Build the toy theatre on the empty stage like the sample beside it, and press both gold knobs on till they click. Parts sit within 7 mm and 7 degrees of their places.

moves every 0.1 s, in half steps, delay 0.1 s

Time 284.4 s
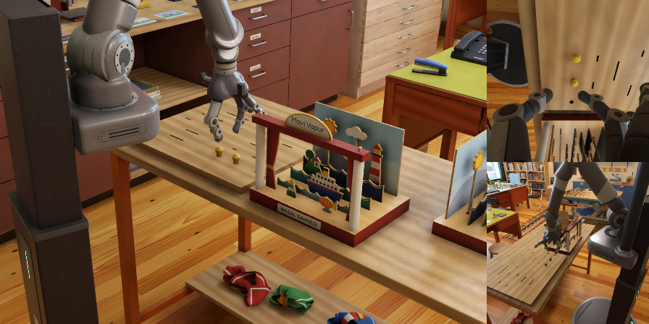C526 R488698702504600503569495573045t500461676i530624657m500529678r470620661e450540672

R475536549t500504500i500501500m500499500r500504496
R482528535t500505500m500502501
R489520522t500501500m500503501
R497514508t500502500m500503500
R499508503m500502500
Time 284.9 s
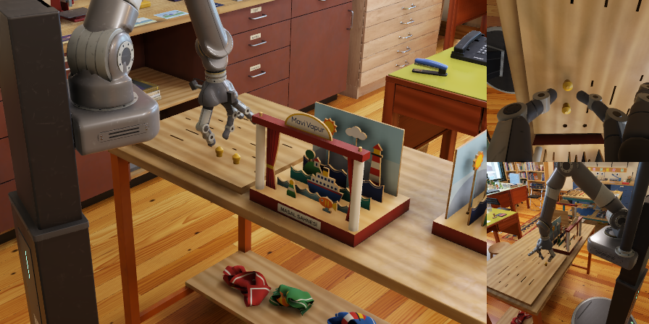C526 R482707714504600503568495573036t500467676i530624657m500527678r470624658e448549682

hold
hold
hold
R501508497
R501520497
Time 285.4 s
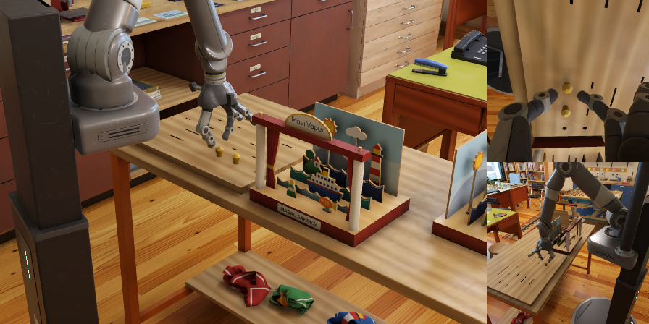C526 R481709715504600504568494573036t500469675i530623658m500528678r470624657e449550683

R502530499
R501534502
R498528501
R499518498
hold
